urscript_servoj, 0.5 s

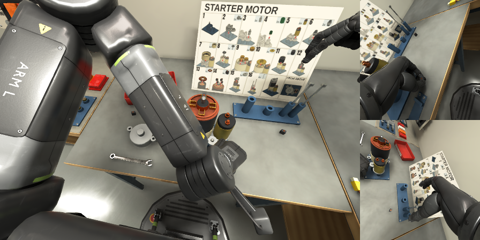R joints 122 67 -85 101 116 -78 -17, 461 -272 1063, 0 1 -100, 56 83 1, 92, tips 15 -7 124, 23 100 125, 6 100 125, -10 40 66, -22 39 60. L joints 122 -2 -111 136 51 -67 113, 267 -88 839, 0 0 -100, -78 63 0, 0, tips 15 -37 124, 16 -57 126, 7 -44 70, -9 -40 62, -21 -39 56. Torso joints 198. Base. Camera 138 11 1268, 53 12 -84, 17 -98 -3
servoj([2.1245, 1.1684, -1.4864, 1.7598, 2.0293, -1.3688, -0.2953]) # right
rq_move(10) # right
set_thumb([0.015, -0.007, 0.124]) # right
set_index([0.023, 0.100, 0.125]) # right
set_middle([0.006, 0.100, 0.125]) # right
set_ring([-0.010, 0.040, 0.066]) # right
set_little([-0.022, 0.039, 0.060]) # right
servoj([2.1216, -0.0346, -1.9458, 2.3672, 0.8951, -1.1724, 1.9707]) # left
rq_move(255) # left
set_thumb([0.015, -0.037, 0.124]) # left
set_index([0.016, -0.057, 0.126]) # left
set_middle([0.007, -0.044, 0.070]) # left
set_ring([-0.009, -0.040, 0.062]) # left
set_little([-0.021, -0.039, 0.056]) # left
set_torso([0.198])
set_base([0.000, 0.000, 0.0000])

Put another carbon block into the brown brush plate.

servoj([2.1249, 1.1686, -1.4863, 1.7608, 2.0291, -1.3688, -0.2945]) # right
set_thumb([0.015, -0.007, 0.125]) # right
set_index([0.023, 0.101, 0.126]) # right
servoj([2.1753, 0.0033, -1.8826, 2.3844, 0.9768, -1.1432, 1.9029]) # left
set_thumb([0.016, -0.043, 0.123]) # left
set_index([0.017, -0.050, 0.124]) # left
set_middle([0.007, -0.044, 0.066]) # left
set_ring([-0.010, -0.041, 0.060]) # left
set_little([-0.021, -0.041, 0.054]) # left
set_base([0.000, 0.000, -0.0001])
